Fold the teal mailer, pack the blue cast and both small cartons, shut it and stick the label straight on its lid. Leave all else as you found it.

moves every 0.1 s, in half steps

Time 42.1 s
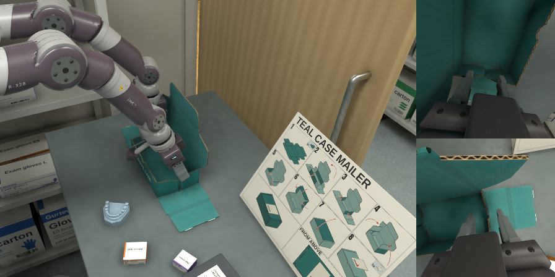C540 R487694442530594517548500412046e435586404 L464695486501600501413501452051e412594470

R500506500
R502536498
R504568498
R504574498
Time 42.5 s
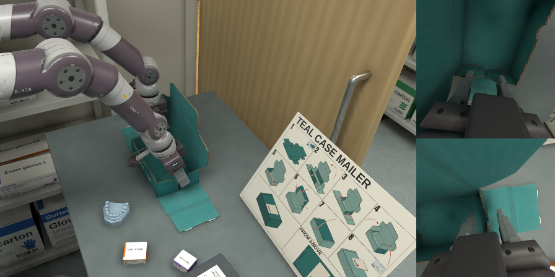C540 R488702441530594516548500413046e437592406 L464695486501600501413501452051e412594470

R502564500500502498486
R498536504
R496512506500500500460
R498500506500500500468
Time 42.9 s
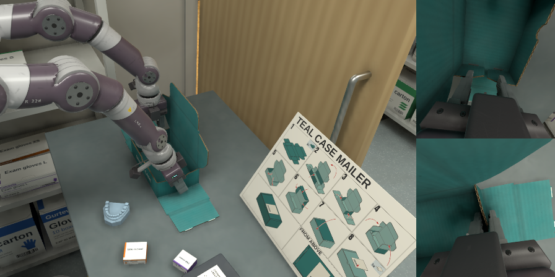C540 R488710442530594516548500412019e438600407 L464695486501600501413501452051e412594470

R498500502
hold
hold
hold
L498512498
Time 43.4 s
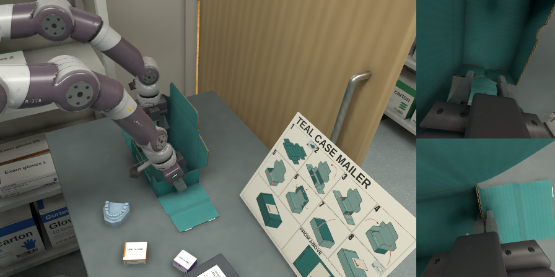C540 R488710442530594516548500412007e438600407 L464695486501600501412501452051e412594470

L500506492
R500504500 L504494484
R500508500 L504464486
R500514498 L500436500500496500491
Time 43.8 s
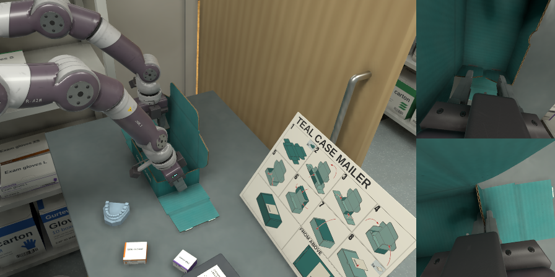C540 R488710442530594516548500412007e438600407 L464690484500600500413501451052e412592469

R498516498 L488456522500474498500
L479492542498450496487
L475510552498438496500
L473512554498436496491
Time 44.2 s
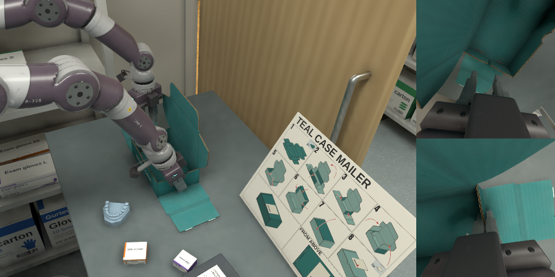C540 R488710443530594517548500412007e438600407 L460688493503600500437502423025e408587473

L471510552500438496500
L471510552500438496491
L473510552500438496500
L473510552500438496492
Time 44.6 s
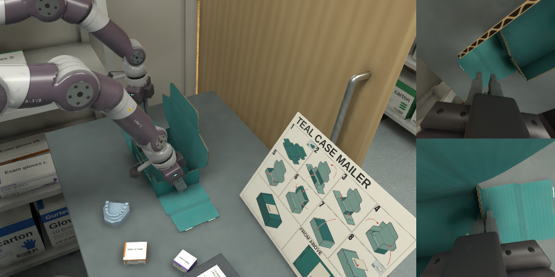C540 R488710443530594517548500412007e438600407 L454690505506600501479502402007e405587480

L473510552500438496500
L471512552500436496493
L471524552500436496500
L473540550500440494500
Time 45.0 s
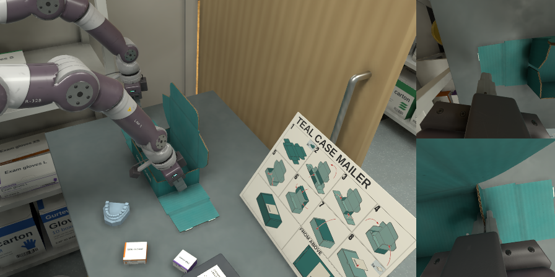C540 R488710443530594517548500412007e438600407 L448695517508600504527501404000e402589487

L477570542500450496500
L484590532500462498500
L492562516500480498500
L496522504
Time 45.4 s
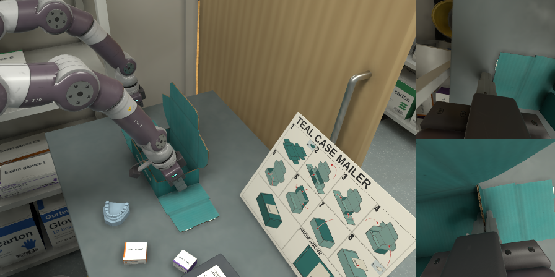C540 R488710443530594517548500412007e438600407 L445709522509600504548500412000e402601492

L500500498
hold
hold
hold
L502500500
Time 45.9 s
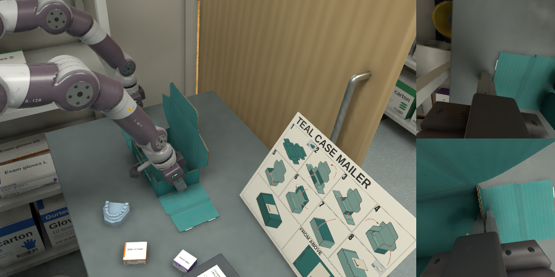C540 R488710443530594517548500412007e438600407 L445709522509599505548500412000e402601492

hold
L502500500
hold
hold
L502506498
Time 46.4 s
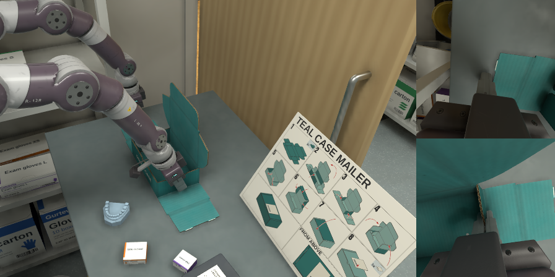C540 R488711443530594517548500412007e438600407 L445709523509599505548500412000e402601492

L502512496
L506510490
L510504482
L510494482
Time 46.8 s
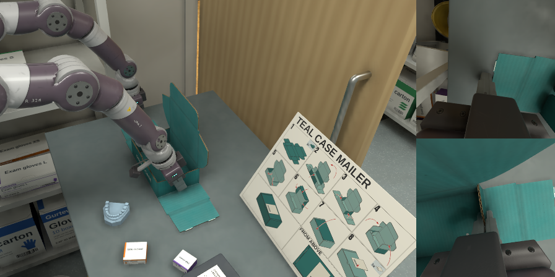C540 R487711443530594517548500412007e439600407 L446710521509599505548500412000e403602491

L508482486
L508470490
L506466484
L508466480
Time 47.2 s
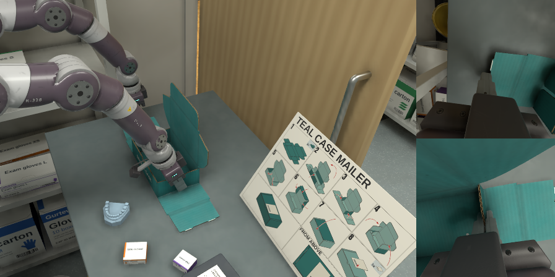C540 R488711443530594517548500412007e438600407 L447705520509599506548501412000e403598490

L512468476
L514470472
L514474470
L516480466
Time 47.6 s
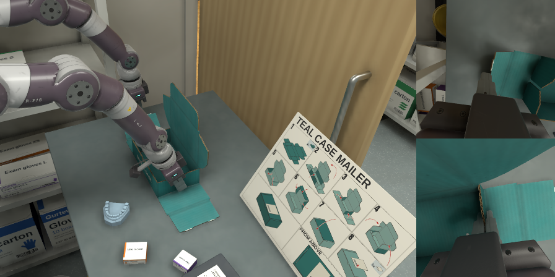C540 R488711443530594517548500412007e438600407 L449698516509599506548501412000e403592486

L520488462
L524500460496498498500
L526508460492498496500
L524514468490500494500
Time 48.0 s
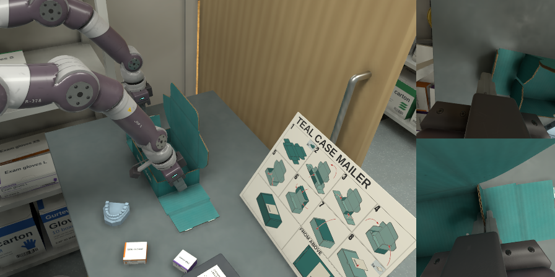C540 R488711443530594517548500412007e438600407 L454697508510599503548498412000e405592483

L520520478492500494514
L516526484492500496500
L514528488490500496518
L512532494490500494500
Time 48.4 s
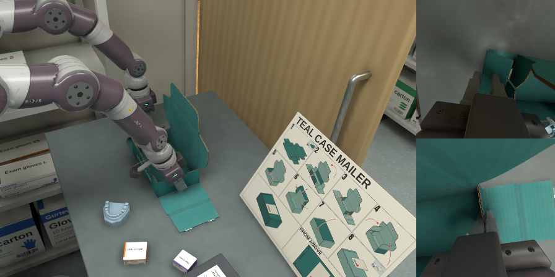C540 R488711443530594517548500412007e438600407 L458703504513599497548491413029e407597483

L510532498492500494515
L508528498
L508520496498498498500
L504512498
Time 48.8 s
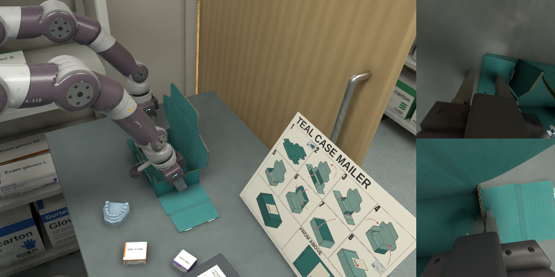C540 R488711443530594517548500412007e438600407 L460708504515599493547486413044e407603484

L502504500500500498500
L502502500
hold
hold
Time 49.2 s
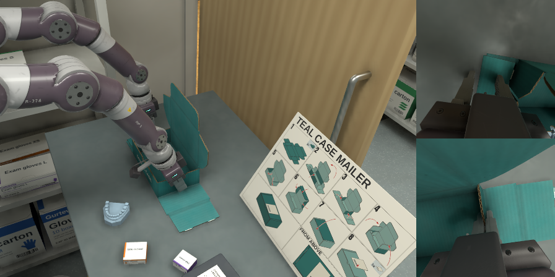C540 R488711443530594517548500412007e438600407 L460709504516598492547485413044e407604485

L504506496502500500500
L508510492
L512508486502500500500
L512506480500500498500
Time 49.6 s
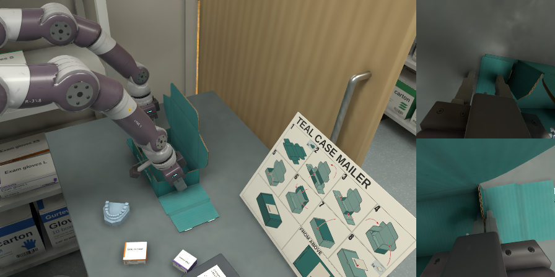C540 R488711443530594517548500412007e439600407 L461709503516599493547486413044e408605484

L510496484490500488500
L504486490480498478500
L500476494474496474500
L498470494472496472500
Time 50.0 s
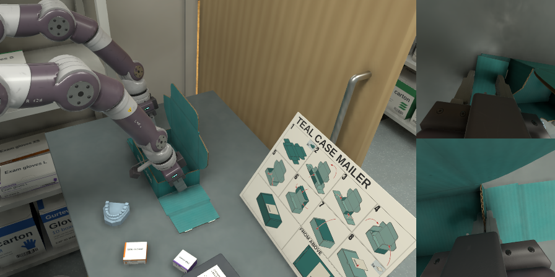C540 R488711443530594517548501412007e438600407 L462707501529594482545470416045e405602487

L500470494474496474500
L500468492474494476500
L504464488472494478500
L506462484474496480500
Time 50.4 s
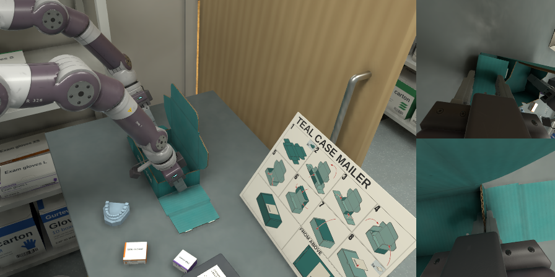C540 R488711443530594517548501412007e439600407 L462700500546582466540446426045e398601492

L510464478486498488500
L514470474
L516476470504500502500
L516484468508500504500
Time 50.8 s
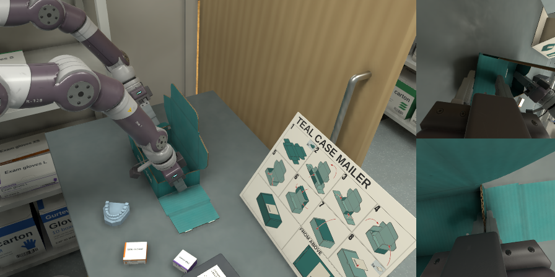C540 R488711443530594517548501412007e439600407 L465693495551578463538441429044e398597490

L516492468512498504500
L516498468516498506500
L516508470522498510500
L512516474528498512500
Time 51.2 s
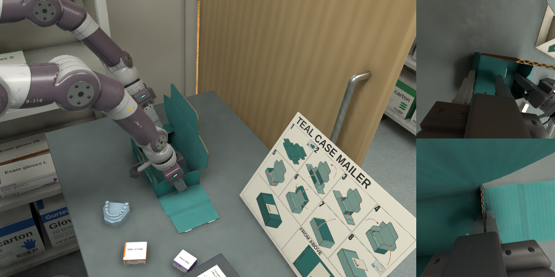C540 R487711443529594517548501412007e439600407 L468691490547584474542452423043e401591482

L508524480532500512500
L506530488532500514500
L506534494530500514500
L508538498526500514500
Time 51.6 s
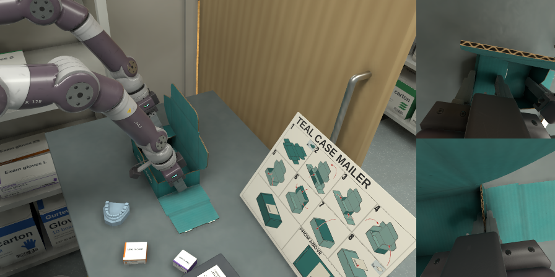C540 R488711442530594517548501412007e439600407 L469692487539592496546476414043e406586474

L510540498524500512500
L514520502524500506493
L506510502518500498500
L502514506510498488500
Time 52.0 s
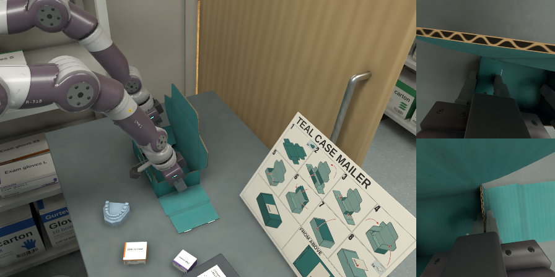C540 R488711442530594517548500412007e438600407 L470697487533594509547493412038e411589469

L500514508506498484500
L498512508504498484500
L496512508504498484488
L496514508506498482500
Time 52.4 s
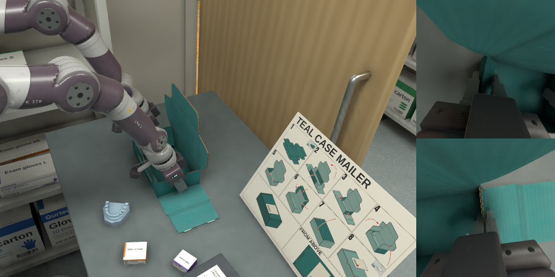C540 R488711442530594517548500412007e438600407 L470700489544589513547490412026e410591470

L496510508508498482500
L494508508508498482496
L494510508510498486500
L494510508516500494500
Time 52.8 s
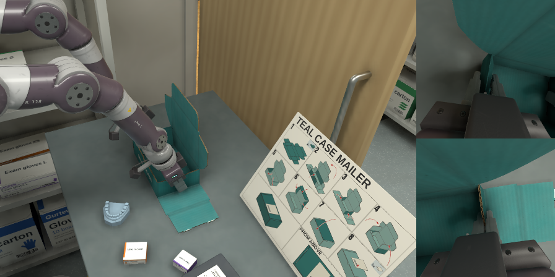C540 R488711442530594517548500412007e438600407 L470702490556581520547489412024e409593469

L494508506514500500500e418560463
Le422552471
hold
hold
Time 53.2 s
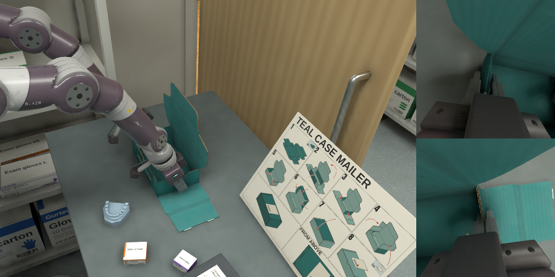C540 R488711443530594516548500412007e438601407 L470702490556579524547494412023e399600465

hold
L498500500
hold
hold
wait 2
